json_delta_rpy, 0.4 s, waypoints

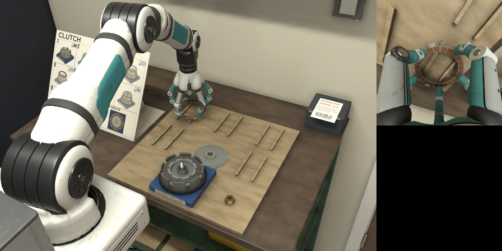R 741 150 48, 0 1 -100, 37 93 1, 91, tips 0 -52 146, 57 -19 147, 32 44 147, -32 44 147, -57 -19 147. Base. Camera -191 -444 845, 65 43 -63, 51 -86 -5

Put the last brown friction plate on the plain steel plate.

{"arm": {"position": {"x": -34.4, "y": -20.4, "z": 60.0}, "rotation": {"roll": -0.3, "pitch": 0.3, "yaw": -0.5}, "grip": 0.48, "thumb": {"thumb_x": 0.0, "thumb_y": 14.9, "thumb_z": -2.9}, "index": {"index_x": -24.9, "index_y": 8.0, "index_z": -4.0}, "middle": {"middle_x": -14.9, "middle_y": -20.0, "middle_z": -6.0}, "ring": {"ring_x": 14.9, "ring_y": -19.9, "ring_z": -5.2}, "little": {"little_x": 24.9, "little_y": 8.0, "little_z": -4.0}}, "base": {"forward": 0.1, "left": 0.3, "turn_left": 0.0}}
